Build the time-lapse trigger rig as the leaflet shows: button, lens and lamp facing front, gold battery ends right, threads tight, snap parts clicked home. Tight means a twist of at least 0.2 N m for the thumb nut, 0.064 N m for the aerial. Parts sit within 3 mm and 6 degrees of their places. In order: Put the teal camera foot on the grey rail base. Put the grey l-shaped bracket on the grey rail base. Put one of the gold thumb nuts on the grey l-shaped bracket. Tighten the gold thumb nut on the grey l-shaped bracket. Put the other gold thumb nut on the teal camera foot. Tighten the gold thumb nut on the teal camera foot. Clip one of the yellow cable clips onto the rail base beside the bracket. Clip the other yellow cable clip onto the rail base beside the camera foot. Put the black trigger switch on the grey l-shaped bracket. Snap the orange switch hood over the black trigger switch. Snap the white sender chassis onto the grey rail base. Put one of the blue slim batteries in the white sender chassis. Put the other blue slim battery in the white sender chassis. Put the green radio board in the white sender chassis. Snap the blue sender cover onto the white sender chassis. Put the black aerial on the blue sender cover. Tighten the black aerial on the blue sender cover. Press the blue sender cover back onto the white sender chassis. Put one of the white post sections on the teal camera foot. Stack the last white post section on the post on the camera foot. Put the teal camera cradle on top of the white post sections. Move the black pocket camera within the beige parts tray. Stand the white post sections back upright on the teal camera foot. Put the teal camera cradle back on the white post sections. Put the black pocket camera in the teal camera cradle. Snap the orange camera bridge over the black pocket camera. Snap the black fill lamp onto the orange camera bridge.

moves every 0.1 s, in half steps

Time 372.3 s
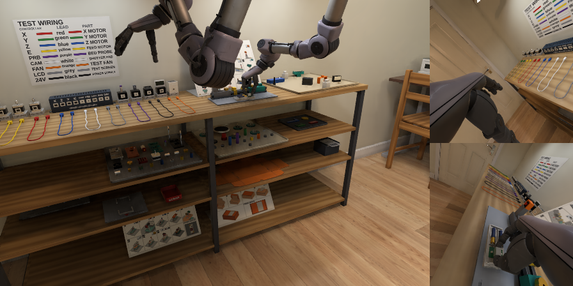C523 R538592614495600497400495499005t514533624i522561625m505545563r488542556l472539551e604531550 L432528497475597493597525505096t515512623i526395624m505394625r484394622l460398603e494532437

R500498500t500498500i500502500
R500490500t500497500i500503500
R500480500t500497500i500503500
R500476500m500500501r500500501l500500501
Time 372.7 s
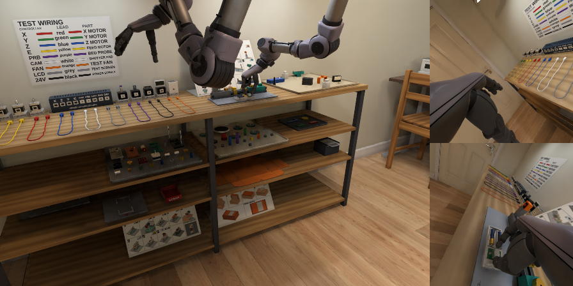C523 R538590614495600498400495499009t514530624i522563625m505545563r488542556l472539551e605531550 L432528497475597493597525505096t515512623i526395624m505394625r484394622l460398603e493532437

R500480500m500499505r500499505l500499504
R500488500t501499500m500498507r500499505l501498505
Rm500499507r500499506l500498505
Rm500500506r500499505l500500505
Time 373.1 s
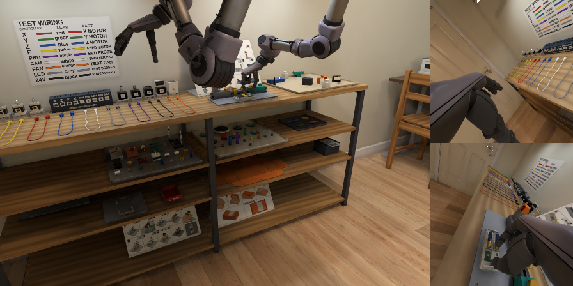C523 R538587614496600498400496499009t515529624i522564625m505543570r489541562l473537556e606531550 L432528497475597493597525505096t515512623i526395624m505394625r484394622l460398603e493532437

hold
Rt500499501i500501501r500500502
Rt500495501i501507502m500500505
Rt499483503i502519503m500502522
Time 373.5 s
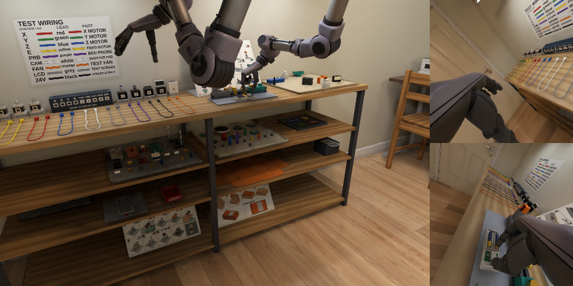C523 R538587614495600497400495499013t515527625i522567626m505543574r489540565l473538559e605531550 L432528497475597493597525505096t515512623i526395624m505394625r484394622l460398603e493532437

Rt500470501i503532500m500523542
Rt500466498i503532497m500555544r500500501
Rt501476496i502521496m500553527
Rm500539508
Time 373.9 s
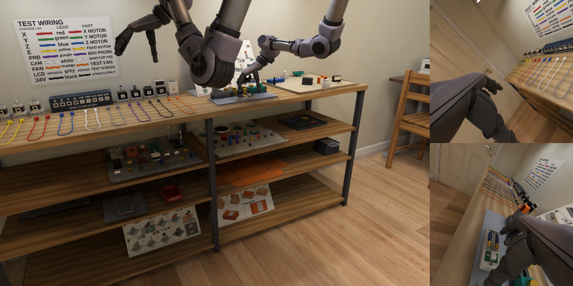C523 R538587614495600497400495499089t515492624i526603625m505589625r489540566l473538559e605531550 L432528497475597493597525505096t515512623i526395624m505394625r484394622l460398603e493532437

Rt500496499m500517500
hold
hold
hold
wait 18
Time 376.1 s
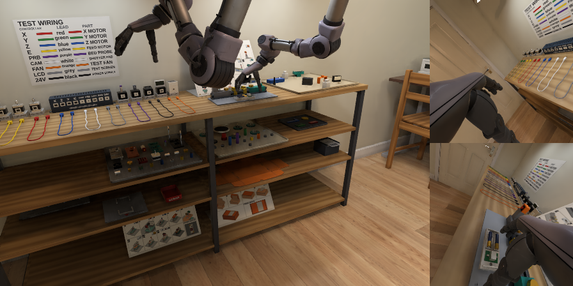C523 R538587614495600497400495499096t515488623i526605624m505606625r489540566l473538559e605531550 L432528497475597493597525505096t515512623i526395624m505394625r484394622l460398603e493532437

R519494500500508500500t500506501i499495501m500498500
R540486500501516498500t500509501i499491501m500494500
R566480497500526496500t500511501i499489501m500491500
R580474497500532496500t500511500i499490500m500490500
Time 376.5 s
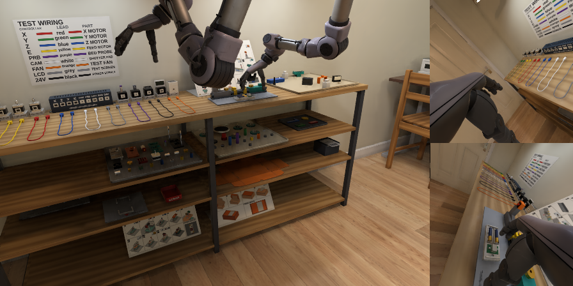C523 R545584614497600498401497510086t515497624i525596626m505600625r489540566l473538559e615532547 L432528497475597493597525505096t515512623i526395624m505394625r484394622l460398603e493532437

R590472497499536497500t500511500i499490500m500490500
R592470498499536497500t500505500i500496500m500489500
R588472497500536496500t500504500i500496500m500495500
R582474498502534497500m500495500
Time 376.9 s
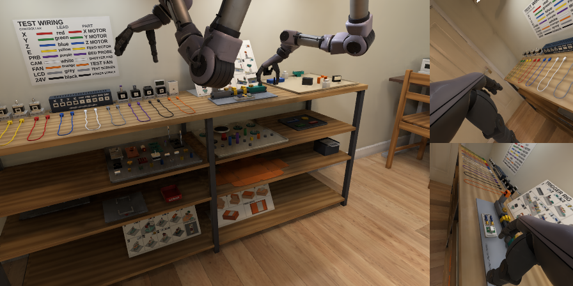C523 R565578613499600499407500536067t515506624i524588626m505588625r489540566l473538559e638528543 L432528498476597493597525505096t515512623i526395624m505394625r484394622l460398603e493532437

R563480498501526498500t500507500m500499500r500500499
R543486499501518498500t500501500m500499500r500500499
R522492500i500499500m500499500r500500499
Rr500500501
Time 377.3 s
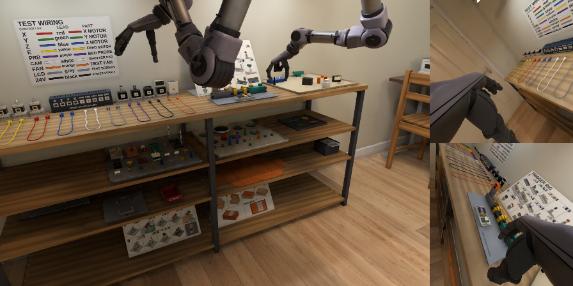C523 R575574613500600500413500549062t515509624i524586625m505586625r489540565l473538559e651522542 L432528497475597493597525505096t515512623i526395624m505394625r484394622l460398603e493532437

Rr500500501
hold
B501500500
B505495497
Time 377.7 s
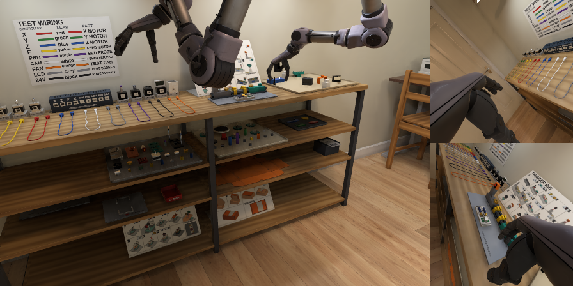C523 R575575613500600500413500549062t515508624i524585625m505586625r489540566l473538559e651522542 L432528498475597493597525505096t515512623i526395624m505394625r484394622l460398603e493532437

B514486492
B524475487
B532466483
B538460480
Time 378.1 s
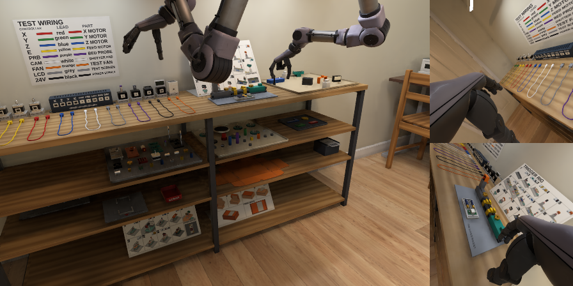C523 R582575628500600500415500552062t515508624i524585625m505586625r489540566l473538559e654522552 L434528519475597494597525501096t515512623i526395624m505394625r484394622l460398603e493532453

B542456478
B543455478
B540457479
B536462481
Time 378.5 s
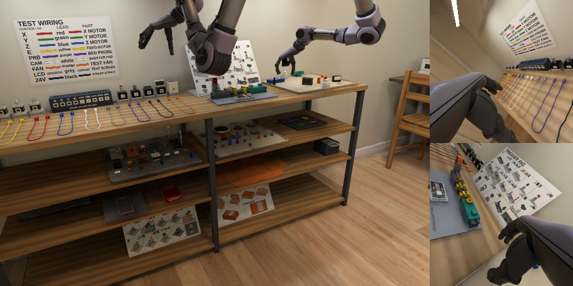C523 R594574654500600500418500558062t515508624i524585625m505586625r489540566l473538559e661522573 L440528554475597496597525495096t515512623i526395624m505394625r484394622l460398603e494532484

B530468484
B521478488
B511488493
hold
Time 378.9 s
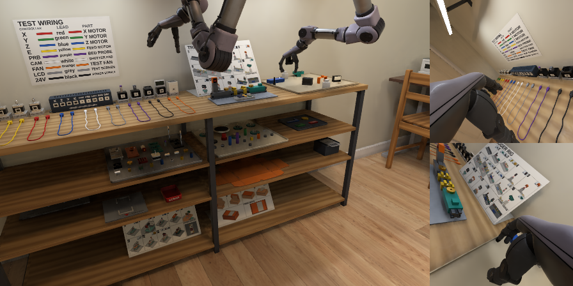C523 R600574665500600500420500560062t515508624i524585625m505586625r489540566l473538559e666522584 L443528570475597496597525492096t515512623i526395624m505394625r484394622l460398603e496532501

hold
hold
hold
hold
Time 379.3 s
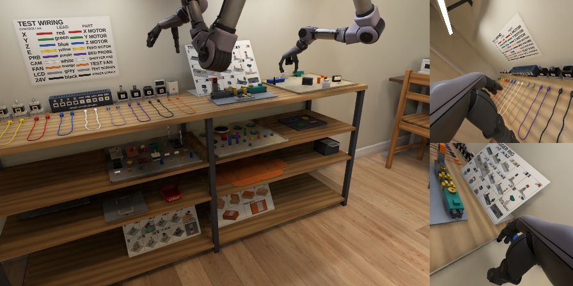C523 R600574664500600500420500560062t515508624i524585625m505586625r489540566l473538559e666522584 L443528569475597496597525492096t515512623i526395624m505394625r484394622l460398603e496532501

hold
R496504517500506500500
R492508538500512500500
R487514561500520500500
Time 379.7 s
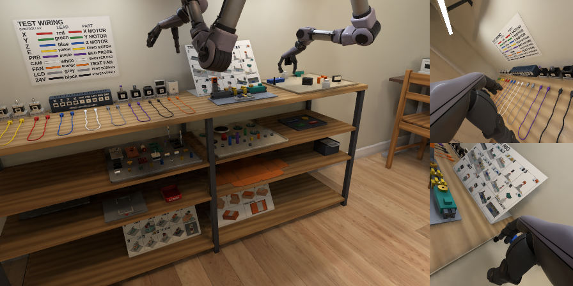C523 R599576669500600500424500565062t515508624i524585625m505586625r489540566l473538559e662524585 L443528569475597496596525492096t515512623i526395624m505394625r484394622l460398603e496532501

R484518576500526500500
R480520587500530500500
R479520591503532499500
R480520594503532499500
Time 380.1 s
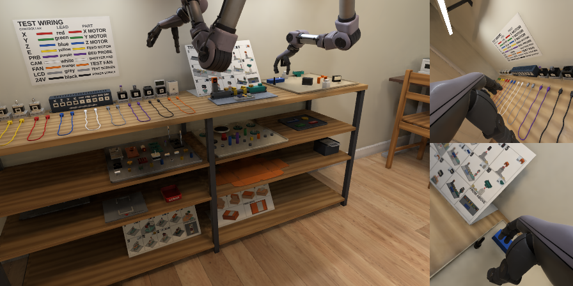C523 R595580688500600500440500580062t515508624i524585625m505586625r489540566l473538559e645528593 L443528569474597496596525492096t515512623i526395624m505394625r484394622l460398603e496532501

R481522592503532499500
R481518588503530499500
R483518577501526498500
R487518556501520498500
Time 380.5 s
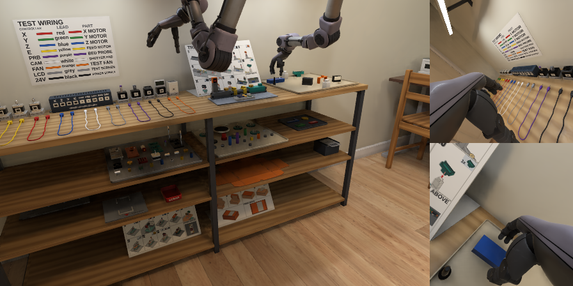C523 R591584705499600499457500590062t515508624i524585625m505586625r489540566l473538559e627526606 L443528569474597496596525492096t515512623i526395624m505394625r484394622l460398603e496532501

R491516532503512499500
R499512513
hold
R502500501501500498500
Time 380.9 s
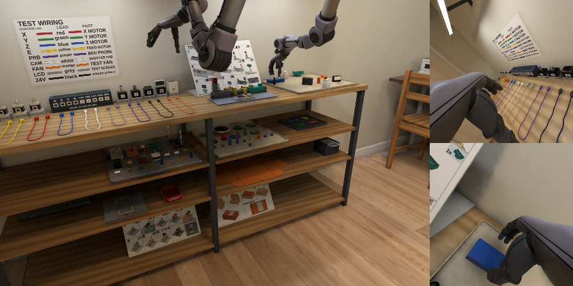C523 R591586708500600501460499592062t515508624i524585625m505586625r489540566l473538559e622525609 L443528569475597497597525492096t515512623i526395624m505394625r484394622l460398603e496532501

hold
R498504499
R499514497500498500500
R500524496498496499500
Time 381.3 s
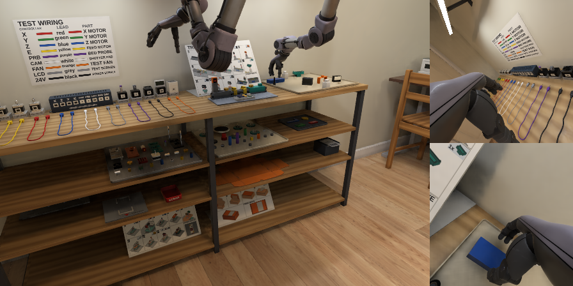C523 R591588708500600500459500591062t515508624i524585625m505586625r489540566l473538559e622525609 L443528569475597496597525492096t515512623i526395624m505394625r484394622l460398603e496532501

R501530498
R500530500
R500526500
R500522500
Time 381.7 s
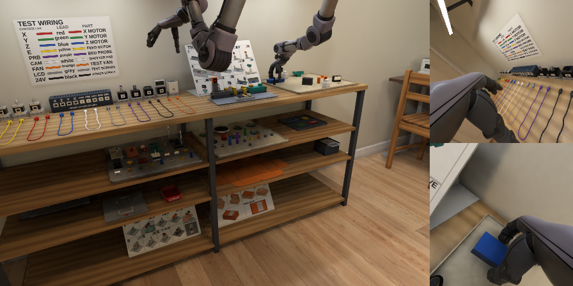C523 R591594708500600500459500591062t515508624i524585625m505586625r489540566l473538559e619524610 L443528569475597496596525492096t515512623i526395624m505394625r484394622l460398603e496532501

R500512500
hold
hold
R500500500500502500500t500502500i500498500m500498500
R500500500500504500500t500505500i500495500m500495500
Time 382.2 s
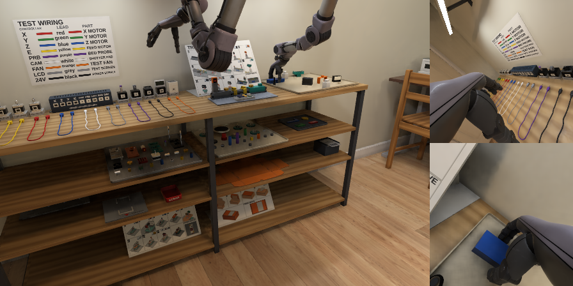C523 R591595708500600500459500591062t515509624i524585625m505585625r489540566l473538559e618524610 L443528569475597497597525492096t515512623i526395624m505394625r484394622l460398603e496532501

R500500500500504500500t500509500i499492500m500492500
Rt500511500i499490500m500490500
Rt500511500i499489500m500489500
Rt500502500i500498500m500499500
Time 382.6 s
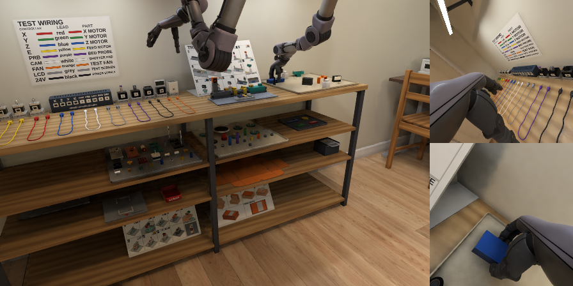C523 R591595708500600500461500592043t515517625i523575626m505575625r489540566l473538559e618524610 L443528569475597497597525492096t515512623i526395624m505394625r484394622l460398603e496532501

Rt501512498i500495499m500496499r500500498l500500499
R501498498t502523495i499491498m500492497r500500497l500500497
R501482498t502528493i499487497m500488496r500500497
R506466494t502526493r500500497l500500498
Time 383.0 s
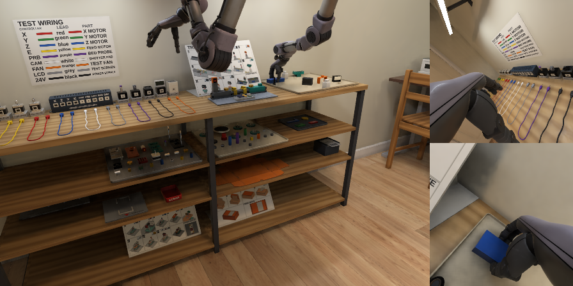C523 R591594707500600500461500592041t515520624i523575625m505575625r489540564l473538557e619524609 L443528569475597496597525492096t515512623i526395624m505394625r484394622l460398603e496532501

R521464475t502528492i499484496m500485495r500500497l500500498
R537474450m500485496r500500497l500500498
R549484424499502502500t503528492i499484497r500500497l500500498
R552488412
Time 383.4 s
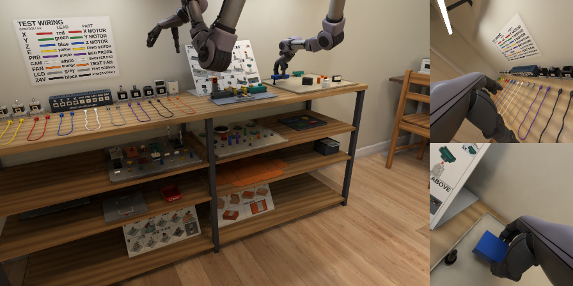C523 R597587698500600500462500592040t514519624i523574625m505575625r489540560l473538554e633529599 L443528569475597497597525492096t515512623i526395624m505394625r484394622l460398603e496532501

R543488404r500501497l500501498
R530486398500502500500
R514488394
R502488390497502501500r500501499l500501498
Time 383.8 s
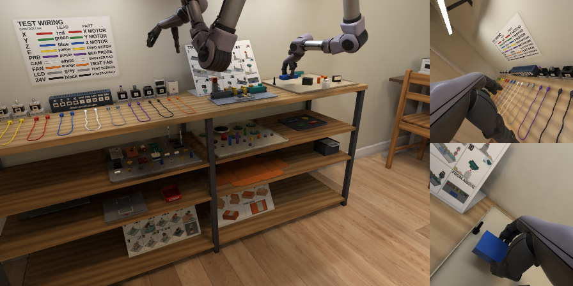C523 R604584677500600501463499593040t514520624i523574625m505575625r488541557l473539553e650531581 L443528569475597497597525492096t515512623i526395624m505394625r484394622l460398603e496532501

R491488392
R489486393499502502500
R487488391
R488488390498502499500
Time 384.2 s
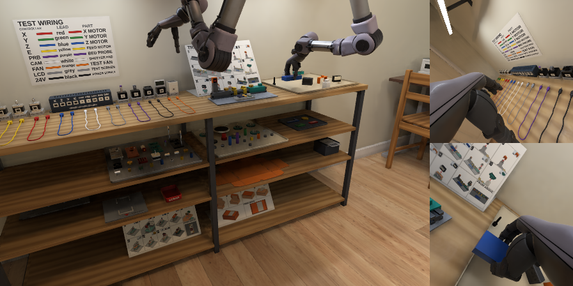C523 R602581653500600501464499593040t514520624i523574625m505575625r488542556l472540551e654531561 L443528569475597496597525492096t515512623i526395624m505394625r484394622l460398603e496532501

R488488397
R489490407
R493492426499500502500
R494494451
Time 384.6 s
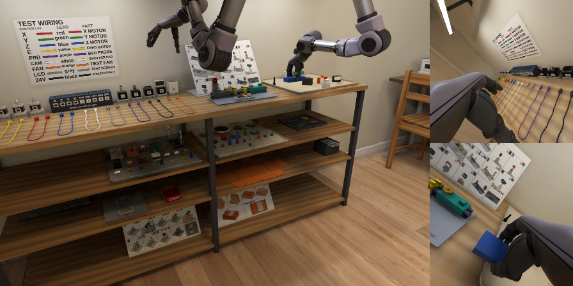C523 R600579634500600500465500594040t514520624i523574625m505575625r488542556l472540551e650530541 L443528569475597496597525492096t515512623i526395624m505394625r484394622l460398603e496532501

R496496476
hold
Rt504529492r500501499
hold
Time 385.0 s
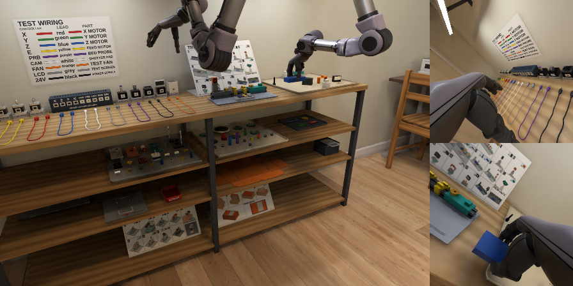C523 R599579631500600500465500594040t515520624i523574625m505575625r488542556l472540551e649530537 L443528569475597496597525492096t515512623i526395624m505394625r484394622l460398603e496532501

R501500498 B500501500
B502506500
R500500500500502500500 B505516500
B510528501
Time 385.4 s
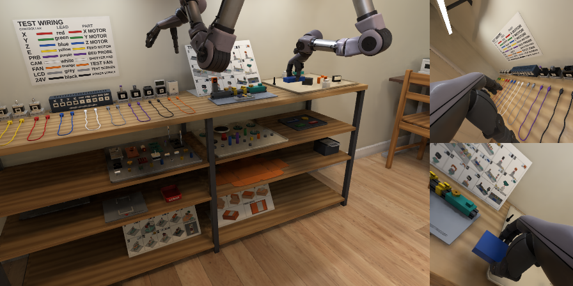C523 R598578630500600500465500594040t515519624i523575625m505575625r488543556l472540551e646530536 L441528568475597497597525492096t515512623i526395624m505394625r484394622l460398603e493532500

B514539501
B517549501
B518555501
B520560502
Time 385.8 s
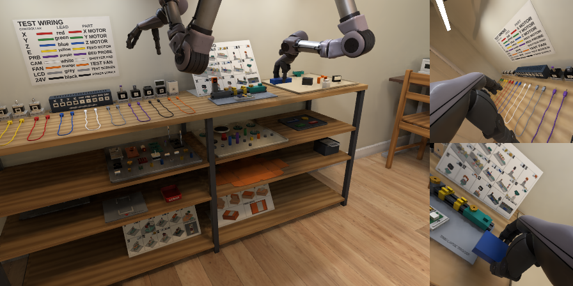C523 R577579624500600500465500594040t515519624i523575625m505575625r488543556l472540551e626530531 L421528562475597496597525493096t515512623i526395624m505394625r484394622l460398603e473532494

B522563502
B522562501
B521560501
B519554501
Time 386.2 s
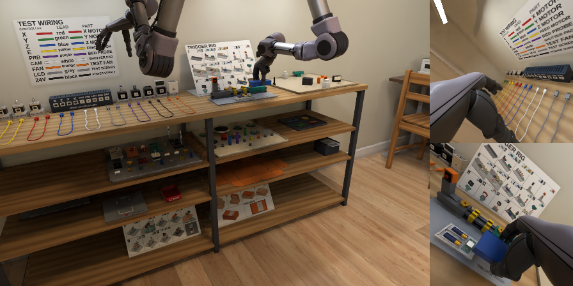C523 R552579617500600500465500594040t515519624i523575625m505575625r488543556l472540551e599530523 L396528554475597496597525493096t515512623i526395624m505394625r484394622l460398603e446532486

B517548501
B514540501
B510530501
B506519500
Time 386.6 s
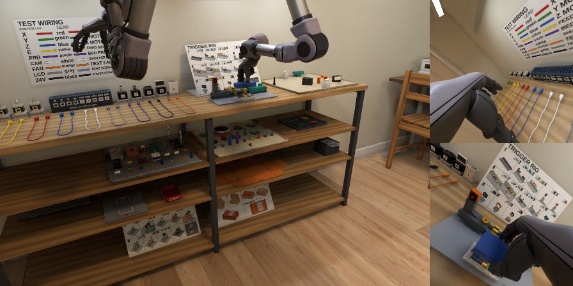C523 R531579611500600500465500594040t515519624i523575625m505575625r488543556l472540551e581530518 L375528547475597496597525493096t515512623i526395624m505394625r484394622l460398603e428532480

hold
hold
hold
hold
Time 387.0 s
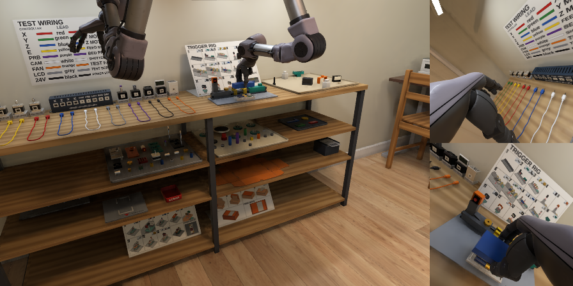C523 R530579610500600500465500594040t515519624i523575625m505575625r488543556l472540551e579530517 L374528547475597496597525493096t515512623i526395624m505394625r484394622l460398603e427532480

hold
hold
R502502501
R504516500
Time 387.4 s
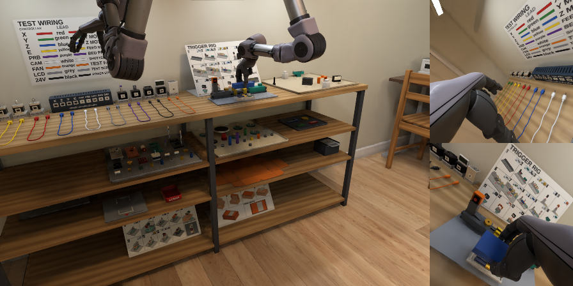C523 R530579610500600500465500594040t515519624i523575625m505575625r488543556l472540551e579530517 L374528547475597496597525493096t515512623i526395624m505394625r484394622l460398603e427532480

R509532501
R507538500500502500500
R504534500
R500520500
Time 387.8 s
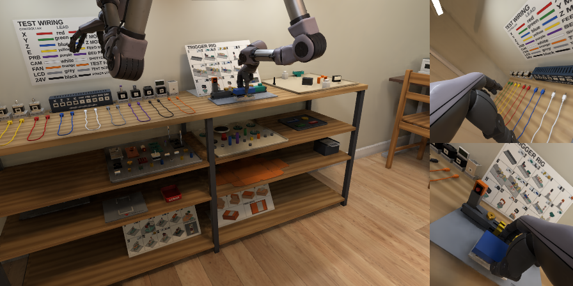C523 R531586610500600500465500594040t515519624i523575625m505575625r488543556l472540551e580530518 L374528547475597496597525493096t515512623i526395624m505394625r484394622l460398603e427532480

hold
R500500500
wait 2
R502504501
R501506503502500501500
